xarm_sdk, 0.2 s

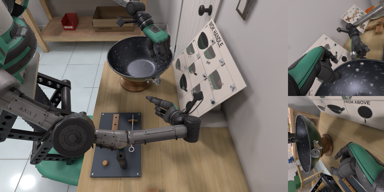R 487 -212 107, -63 77 -3, 53 41 -74, 15, tips 15 26 125, 14 69 127, 6 44 74, -10 40 66, -22 39 59. L 557 -96 194, 8 -34 -94, -44 83 -34, 16, tips 15 -25 124, 16 -69 125, 6 -44 73, -10 -40 65, -21 -39 59. Base. Camera 341 -603 646, 17 60 -78, 96 -29 -1
right.set_servo_cartesian([486.9, -211.7, 106.5, -92.0, -42.0, 40.6])
right.set_gripper_position(135)
right.move_thumb(15.3, 26.0, 124.6)
right.move_index(14.2, 69.0, 126.7)
right.move_middle(5.8, 43.6, 74.3)
right.move_ring(-9.8, 40.1, 65.9)
right.move_little(-21.6, 39.3, 59.2)
left.set_servo_cartesian([557.5, -96.2, 194.0, -159.9, -4.7, -153.9])
left.set_gripper_position(142)
left.move_thumb(15.2, -25.2, 124.0)
left.move_index(15.7, -68.9, 125.1)
left.move_middle(6.2, -43.5, 73.2)
left.move_ring(-9.9, -40.2, 65.3)
left.move_little(-21.2, -39.3, 59.0)
base.move(0.0, 0.0, 0.0)

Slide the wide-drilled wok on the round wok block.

right.set_servo_cartesian([483.2, -219.1, 108.0, -103.1, -46.6, 52.4])
right.set_gripper_position(134)
right.move_thumb(15.4, 26.1, 124.6)
right.move_index(12.9, 69.8, 126.5)
right.move_middle(6.2, 43.4, 73.7)
right.move_ring(-9.9, 40.2, 65.3)
right.move_little(-21.4, 39.3, 59.3)
left.set_servo_cartesian([566.0, -91.1, 195.3, -162.5, -5.0, -149.2])
left.set_gripper_position(192)
left.move_thumb(15.1, -21.4, 124.5)
left.move_index(15.1, -73.0, 125.5)
left.move_middle(6.2, -44.1, 73.9)
left.move_ring(-10.5, -40.2, 65.9)
left.move_little(-21.0, -38.5, 59.5)
